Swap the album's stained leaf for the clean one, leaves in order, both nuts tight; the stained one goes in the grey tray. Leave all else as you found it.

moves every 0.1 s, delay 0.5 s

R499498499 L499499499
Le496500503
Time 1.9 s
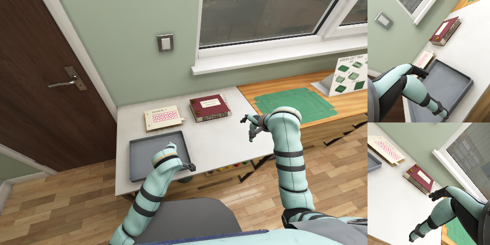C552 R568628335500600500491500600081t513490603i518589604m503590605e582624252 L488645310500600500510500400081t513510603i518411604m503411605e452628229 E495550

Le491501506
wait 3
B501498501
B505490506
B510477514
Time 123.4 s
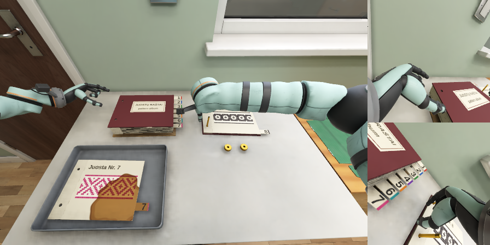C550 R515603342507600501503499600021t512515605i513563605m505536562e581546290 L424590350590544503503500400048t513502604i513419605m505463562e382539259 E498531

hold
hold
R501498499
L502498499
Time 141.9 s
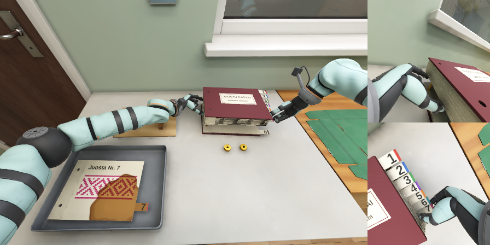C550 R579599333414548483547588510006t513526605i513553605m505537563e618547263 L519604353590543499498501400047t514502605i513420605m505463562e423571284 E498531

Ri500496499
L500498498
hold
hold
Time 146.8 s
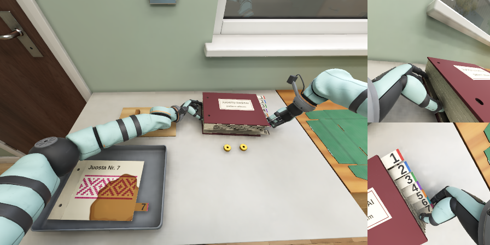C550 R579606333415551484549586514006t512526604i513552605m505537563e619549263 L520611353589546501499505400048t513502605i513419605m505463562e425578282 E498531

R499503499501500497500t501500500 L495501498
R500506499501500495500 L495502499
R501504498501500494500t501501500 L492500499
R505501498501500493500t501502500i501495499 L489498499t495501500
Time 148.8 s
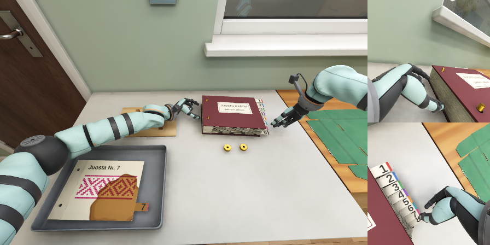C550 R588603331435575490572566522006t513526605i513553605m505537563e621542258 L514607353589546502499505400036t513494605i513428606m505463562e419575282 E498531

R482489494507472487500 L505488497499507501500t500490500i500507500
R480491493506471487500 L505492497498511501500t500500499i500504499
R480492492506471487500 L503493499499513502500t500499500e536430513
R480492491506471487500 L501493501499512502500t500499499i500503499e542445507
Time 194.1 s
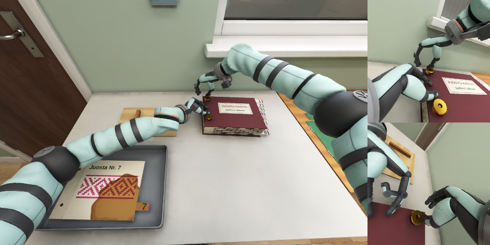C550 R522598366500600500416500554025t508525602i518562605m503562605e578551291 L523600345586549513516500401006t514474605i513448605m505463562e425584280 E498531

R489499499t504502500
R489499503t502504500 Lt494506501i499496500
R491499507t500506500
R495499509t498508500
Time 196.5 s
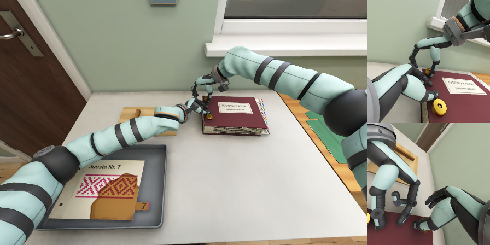C550 R517598362500600500416500554042t517507605i518562605m503562605e581549291 L523600345586550514516500401006t513474605i513448606m505463562e424584280 E498531

R513500499t492498500
R513500495t494494501 Li498497501
R512500492t497490501
R508501489t500487502
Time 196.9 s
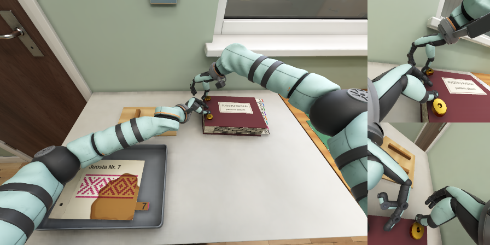C550 R517598366500600500416500555029t518520604i518562605m503562605e575550292 L523600345586549514516500401007t513475604i513447605m505463562e425584280 E498531

R504500487t503486502
R502499487t507488502 Lt493505501
R504499490t510493502 Lt493504501
R506499494t508498501
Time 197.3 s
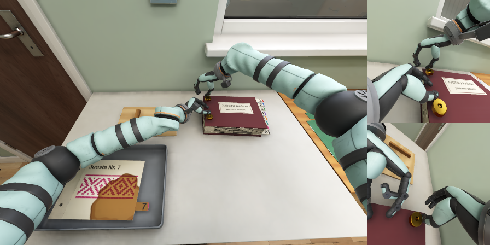C550 R521598366500600500416500554023t508527602i518562605m503562605e578550291 L523600345586549514516500401007t513475604i513447605m505463562e425584280 E498531

Rt503503500
Rt500505499 Lt494505500
Rt499505499
Rt499503500
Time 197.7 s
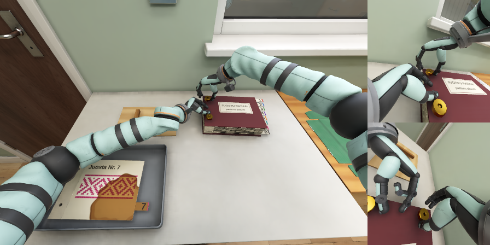C550 R523598361500600500416500554038t509512604i518562605m503562605e584550289 L523600345586549514516500401007t513475605i513447605m505463562e424584280 E498531

R499499500 Lt494505500
R496499503
R494499502
R492499497 Li499497501
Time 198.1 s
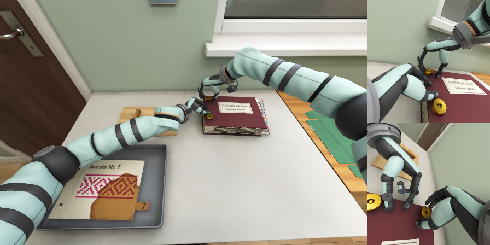C550 R524598360500600500416500554036t513514604i518562605m503562605e586550289 L523600345586549514516500401006t513474605i513447606m505463562e424584280 E498531

R490498496t500503500e493497502
R488498500
R488499504t501506499
R490500507t500509499
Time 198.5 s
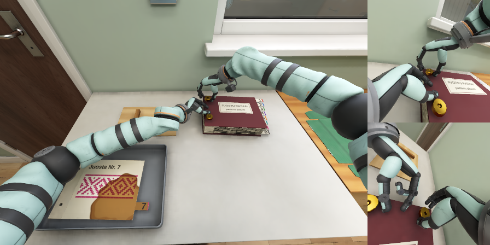C550 R523598361500600500416500554035t513515605i518562605m503562605e584550289 L523600345586549514516500401007t513474605i513447605m505463562e424584280 E498531

R493499510t498511498
R498499511500499500500t495511498
R504499510t493510499 Li498497500
R508499508t491505499
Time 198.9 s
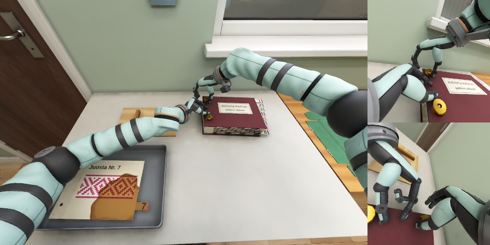C550 R519599361500600500416500554041t514509605i518562605m503562605e582549290 L523600346586550514516500401007t513474604i513447606m505463562e424584280 E498531

R511500504t492500500 Li498497500
R512500499t494496501 Li498498500
R512500495t497494501
R511500491t500491502 Lt494504501
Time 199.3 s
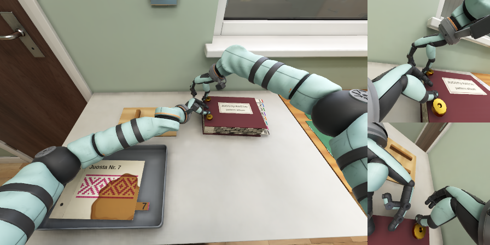C550 R517599365500600499416500554030t518520603i518562605m503562605e576550292 L523600346586549514516500401007t513474604i513447606m505463562e425584280 E498531

R507500489t502489502
R503500488t505489502
R498500489t506491501
R493499491t508495501 Li499499500
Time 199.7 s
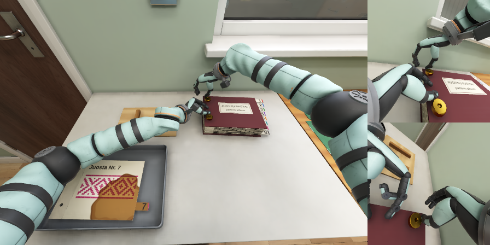C550 R521598366500600500416500554024t508526602i518562605m503562605e576551292 L523600345586549514516500401007t513474604i513447606m505463562e425584280 E498531

R490499495t506499500
R489499499t504502500
R489499504t502503500 Lt495505500
R490499507t501505500
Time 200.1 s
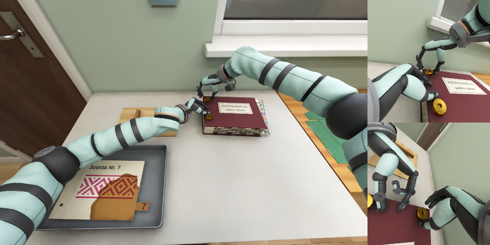C550 R523599362500600500416500554036t508514604i518562605m503562605e582551290 L523600345586549514516500401006t513474605i513447606m505463562e424584280 E498531

R494499509t498507500 Li499500500
R499499511t496509500
R504499510t493508499
R509500508t491506499
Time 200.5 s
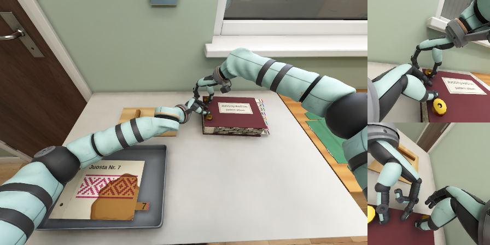C550 R519599361500600500416500554040t515509605i518562605m503562605e582550290 L523600345586549514516500401006t513474605i513447605m505463562e424584280 E498531

R512501504t490501499
R514501499t491497500
R514500495t492493501 Lt495503500
R512500492t496489502e512498497
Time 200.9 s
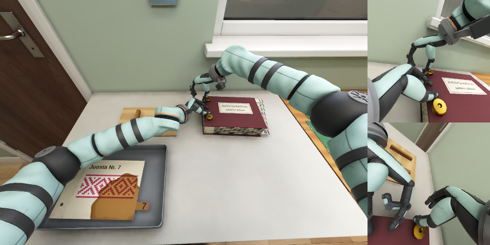C550 R517599365500600499416500554033t521516605i518562605m503562605e576551292 L523600346586549514516500401007t513474605i513447605m505463562e425584280 E498531

R508500489t500487502
R503500488t503487502 Li499499500
R498500488t506491501
R494499491t507495501
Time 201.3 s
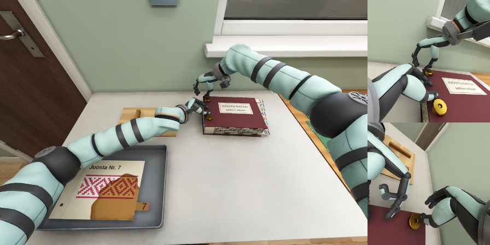C550 R521599366500600500416500554023t510527602i518562605m503562605e576552292 L523600345586549514516500401007t513475605i513448605m505463562e425584280 E498531

R491499495t506499500 Lt494502500
R489499499t504502500
R489499503t503504500
R490499507t501506500
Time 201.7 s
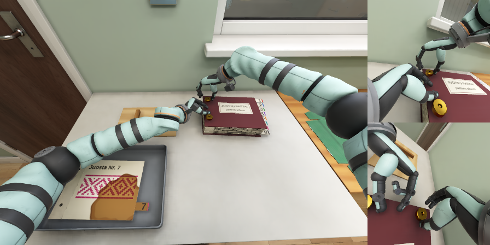C550 R523599362500600500416500554037t507513604i518562605m503562605e582550290 L523600345586549514516500401007t513475605i513447605m505463562e424584280 E498531

R494499509t499508500
R498500511t496510500 Li499500500
R503500510t493510499
R509500508t490509499
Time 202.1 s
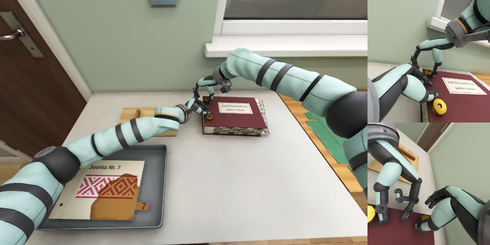C550 R519599361500600500416500554042t514508605i518562605m503562605e582550290 L523600345586549514516500401007t513475604i513447605m505463562e424584280 E498531

R512500505t489504499 Li499501500
R514500500t490499500 Lt494502500
R514501495t492495500
R512501492t495491501 Lt494501500
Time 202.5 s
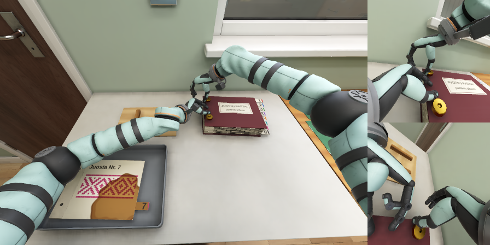C550 R516599365500600499416500554036t522514605i518562605m503562605e576551292 L523600346586549514516500401007t513474604i513447605m505463562e425584280 E498531

R508500489t499488502
R503500488t502488502
R498500488t506489502
R494499490t508494501
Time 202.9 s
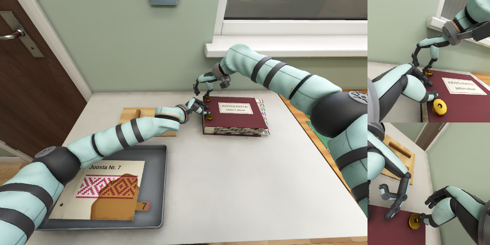C550 R521599366500600500416500554023t510527603i518562605m503562605e576551292 L523600345586549514516500401007t513475605i513448605m505463562e425584280 E498531

R491499494t508498501e495498502 Lt494500499
R488499498t506501500e490498504 Li499500499
R487499502t505504500
R490499507t503506500
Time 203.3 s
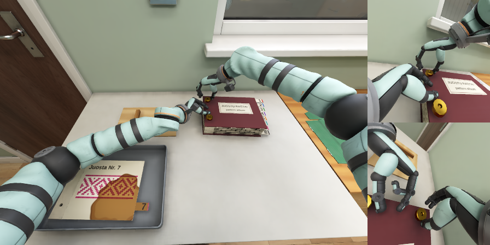C550 R523599362500600500416500554035t504515604i518562605m503562605e582551290 L523600345586549514516500401007t513475605i513448605m505463562e424584280 E498531

R494499510t500507500
R498500512t498506500 Li499501500
R504499511t495506499 Li499502500
R510499509t492506499
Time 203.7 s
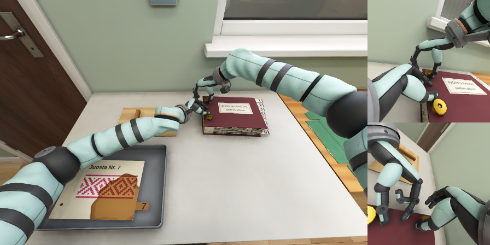C550 R519599361500600500416500554041t514509605i518562605m503562605e582549290 L523600345586549514516500401007t513475604i513447605m505463562e424584280 E498531

R510500506t490503499 Lt494500500
R506501502500499500500t490498500
Rt492496501
Rt494495501
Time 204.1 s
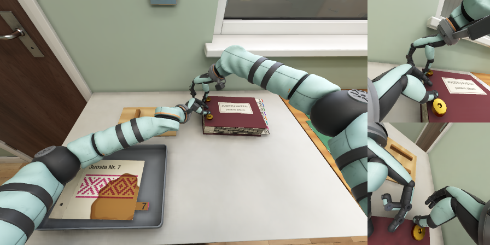C550 R516599365500600499416500554036t522513605i518562605m503562605e575551292 L523600345586549514516500401007t513474604i513447605m505463562e425584280 E498531

Rt497495501 Lt494499500
R504499498t501496500
R509499497t504498500
R512499495t505497500
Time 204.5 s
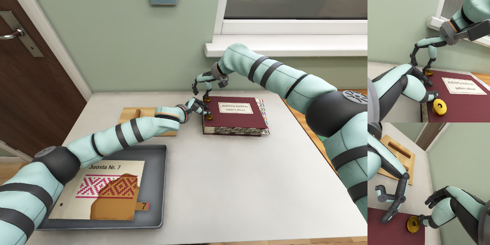C550 R519599367500600499415500553028t512521603i518562605m503562605e574551292 L523600345586549514516500401007t513475605i513447605m505463562e425584280 E498531

R511500491t505496501
R507499488t505495501
R501499487t506496501
R500499488500497500500t506499500
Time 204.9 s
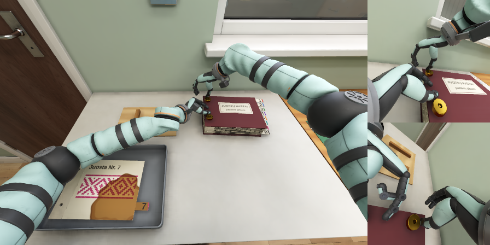C550 R520599367500600500415500553031t508519604i518562605m503562605e575551292 L523600345586549514516500401006t513474605i513447605m505463562e425584280 E498531

R503500491500491500500
R505500496500484500500t501502500 Lt494500499
R503500499500478500500t498502500
R500500499500481500500
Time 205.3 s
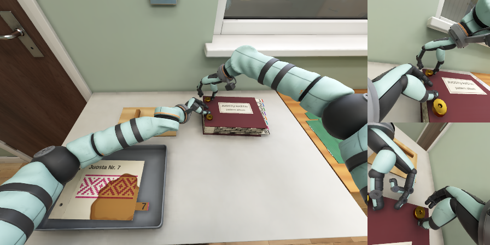C550 R524599363500600500415500553036t511514605i518562605m503562605e581551290 L523600345586549514516500401006t513474605i513447605m505463562e424584280 E498531

R499499499499491500500t498501500
R500499499t498501500 Li499502500
R500499499500500500500
Lt494499499
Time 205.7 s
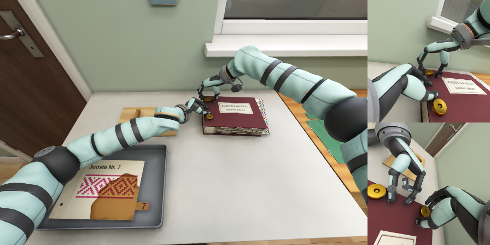C550 R525599361500600500405500532035t515515605i518562605m503562605e581554290 L523600345586549514516500401006t513474605i513447605m505463562e424584280 E498531

R499499499
R495498500501500500500 Li499501500
R492498498501501500500 Lt494498499
R492499494e501497500 Li499500500
R492499493500502500500
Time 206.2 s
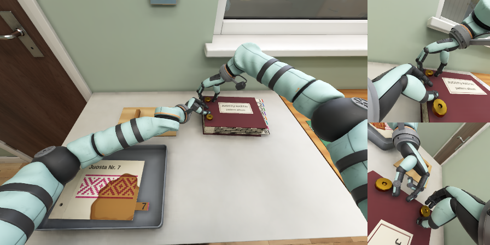C550 R525599360500600500403500524034t513516605i518562605m503562605e578554291 L523600345586549514516500401007t513475605i513448605m505463562e424584280 E498531

R489498496500503500500t501504499
R488499501500503500500 Lt494497499
R488499505500502500500t499507499
R490499508500502500500t498510499
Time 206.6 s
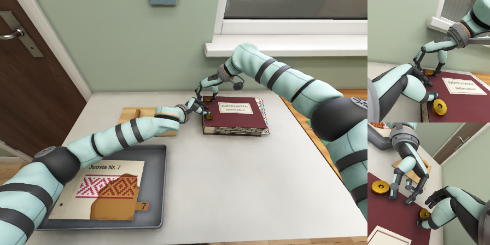C550 R522599360500600500403500525036t512513605i518562605m503562605e578554291 L523600345586549514516500401007t513475604i513448606m505463562e424584280 E498531

R494499511500503500500t495511499 Lt495498500
R499499512t492513499 Li500500499
R505499511501502500500t489512499
R509499508501503500500t486512499 Lt495501500
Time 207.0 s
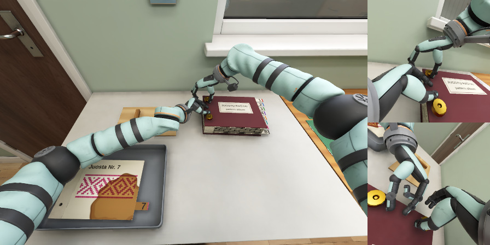C550 R518599359500600500404500529040t516510605i518562605m503562605e578553291 L523600345586549514516500401006t513474604i513448606m505463562e424584280 E498531

R513499505500502500500t484511498 Lt495503500i499502500
R514499502500502500500t482509498 Lt495507501
R514500498501502500500t480505498 Lt495510501
R513499494501501500500t480500499 Lt495511501i499503499
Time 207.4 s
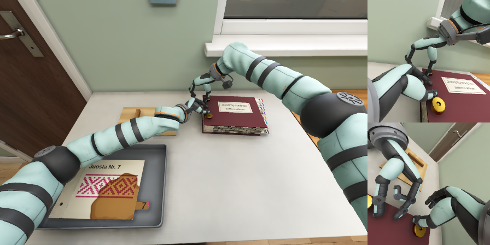C550 R517599363500600500405500533037t524513604i518562605m503562605e572553293 L523600346586549514516500401003t513470604i513446606m505463562e425584280 E498531

R510499491500501500500t477495499 Lt496512502i499503499
R506499491500502500500t477490500 Lt496511502i499503499
R500498491500502500500t480486500 Lt496511502
R495498494500502500500t484483501 Lt496512502
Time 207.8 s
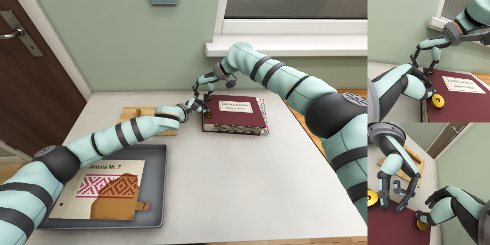C550 R521599364500600500407500537025t523525603i518562605m503562605e574553292 L523600346586549514516500401000t513466603i513446606m505463562e425584280 E498531

R491498498500503500500t488481501 Lt496513502
R490498502500503500500t493482501 Lt495514502
R492498507500502500500t497484500 Lt495514502
R495498510501502500500t500489500 Lt495515502i498500500
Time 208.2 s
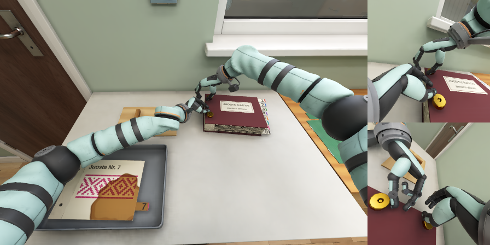C550 R522599360500600500408500540019t510531601i518562605m503562605e582552290 L523600345586549514516500401000t513468603i513448605m505463562e425583280 E498531

R499499512501503499500t501493500 Lt495516502
R504499513t500498500 Li498499500
R509499511500502500500t498503500 Lt495517502
R513499507500502500500t493506500 Lt495518502
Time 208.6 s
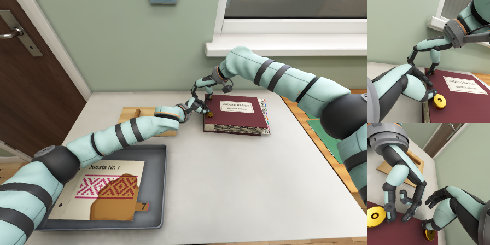C550 R517599360500600500410500544035t502515603i518562605m503562605e581551290 L523600345586549514516500401001t513469603i513449605m505463562e425583280 E498531

R517500503501502500500t489508499e504499499 Lt495518502i498498500
R518500499501502500500t485507499 Lt495518502
R516501495501502500500t483504499 Lt495519502
R512501491500501500500t481501499 Li498497501
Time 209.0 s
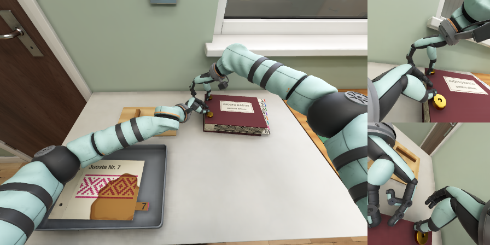C550 R517599365500600500412500547045t516505605i518562605m503562605e575552292 L523600346586549514516500401001t513470603i513449605m505463562e425584280 E498531

R508501489500501499500t481498499 Lt494518502
R507501490500498500500t483495499 Lt494518501
R508501493500492500500t486492499 Li498496501
R508501496500484500500t489490499 Lt493516501
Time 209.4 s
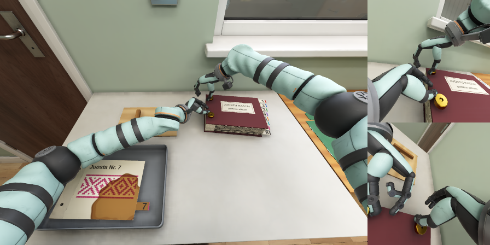C550 R522599365500600500414499551032t521517604i518562605m503562605e578551292 L523600346586549514516500401003t514472604i513449605m505463562e425584280 E498531

R506500498500477500500t490489500 Li497495501
R503500500500480500500t492491499 Li497494501
R501500500500490500500t494496499
Rt498500500
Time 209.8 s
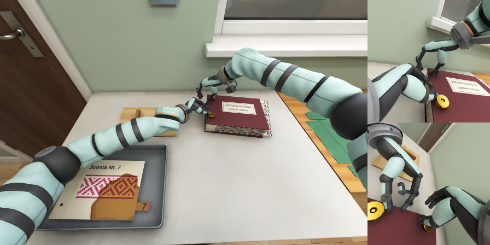C550 R523599361500600500414499550026t510523603i518562605m503562605e584550289 L523600346586549514516500401006t514475604i513450605m505463562e425584280 E498531

Rt500503500 Li497493501
Rt503505501
R502498502t504506501 Lt493515501i497492501
R505497508t505507501
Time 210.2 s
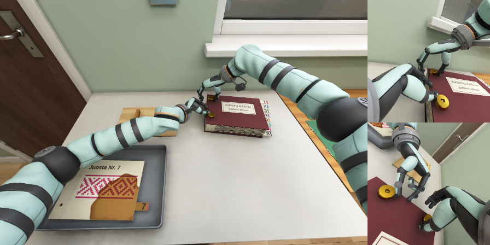C550 R525600360500600500403499526040t505510604i518562605m503562605e580554290 L523600346586549514516500401006t514475604i513450605m505463562e425584280 E498531

R503497507500501499500t505507500 Li497492501
R497498499500504499500t504507500 Lt492515501i497492501
R492498495500506500500t503507499 Li497491501
R489498496500506501500t503509499
R487498500500506501500
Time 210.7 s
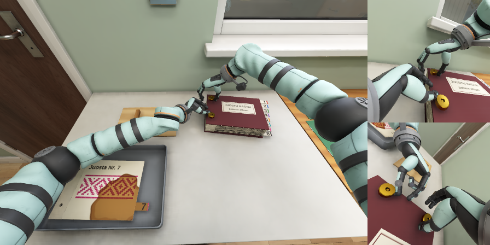C550 R526599361500600500403500525039t507510604i518562605m503562605e579554291 L523600346586549514516500401006t514475604i513449605m505463562e424584280 E498531

R487498505501506500500t501512498
R489498510501506500500t499514498
R494498513500506500500t496515498
R500499513500506500500t492510499
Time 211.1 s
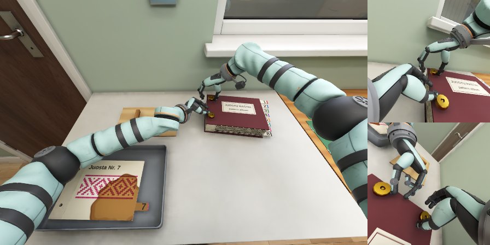C550 R525599362501600500405501530039t511511605i518562605m503562605e578553291 L522600345586549514516500401006t513474604i513448605m505463562e424584280 E498531

R507499510500506500500t493503499
R512498505501506500500t498495501
R514499501501506500500t500493501
R514499496500506500500e514496497 Lt492514501
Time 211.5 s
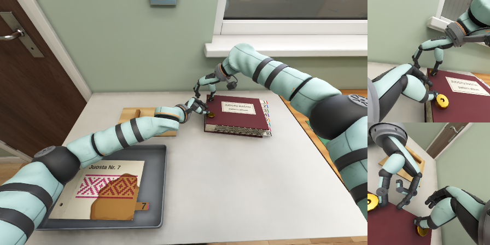C550 R521599364500600500408500539036t520514604i518562605m503562605e575553292 L523600346586549514516500401006t513474604i513447605m505463562e424584280 E498531

R512499491500507500500t501491501
R508499488500507500500t502490501
R503499486500506500500t503490501
R501500486500501500500t505491501 Lt492511500
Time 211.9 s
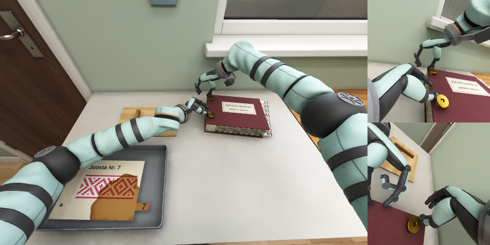C550 R523599369500600500412500548027t512523603i518562605m503562605e573553292 L523600345586549514516500401007t513474605i513447605m505463562e425584280 E498531

R502500489500493500500t507496501 Lt492510500
R503500494499485500500t504500501
R502499498499478500500t500503500 Lt492509500
R500500499500481500500t498505500 Li497495502
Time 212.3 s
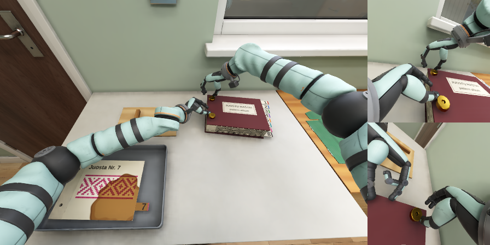C550 R528599367500600501417500556030t509520603i518562605m503562605e581550290 L523600345586549514516500401009t514477605i513447605m505463562e424584280 E498531

R500500499500491500500
Lt493507500
Li498494501
Lt493506500
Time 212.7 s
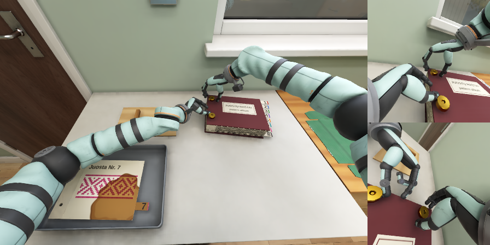C550 R529599363500600500412500548039t515511605i518562605m503562605e585551289 L523600345586549514516500401009t514476605i513446605m505463562e424584280 E498531

Lt494505500
Li498494500
R499498499 Lt494504500
hold
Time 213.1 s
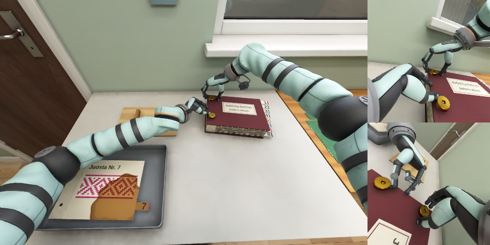C550 R529599363500600500405500532034t513516605i518562605m503562605e580553291 L523600345586549514516500401009t513477605i513447606m505463562e425584280 E498531

Lt494503500i498494500
Li498495500
Lt494502500
R500499498t500503500i500498500m500497500 L501504499t494502501
R501500497t500505500i500495500m500495500 L501500499i498497501
R502500496t500505500 L501495500t494502501e500493503
Rt500505500i500495500m500495500 L501490500t495502500i499500500e500491504
Rt500505500i500495500m500495500 L500486499t496502500i500503499e499491504
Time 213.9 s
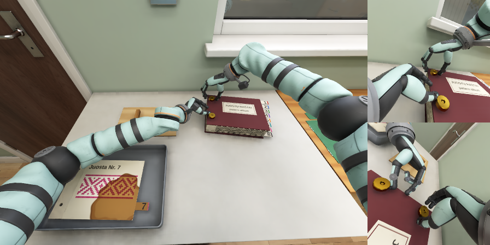C550 R529599363500600500405500532034t513516605i518562605m503562605e580553291 L523600345586549514516500401009t513476604i513446605m505463562e424584280 E498531

Rt500505500i500495500m500495500 L499487498t502499500i501504499e500493503
Rt500506499i500495500m500495500 L499490498t504497499i500503499e500495502
R498499498t500501499i500501500m500495500 L500494499t505497499e501496501
R497499497t501507498i500497499m500499499
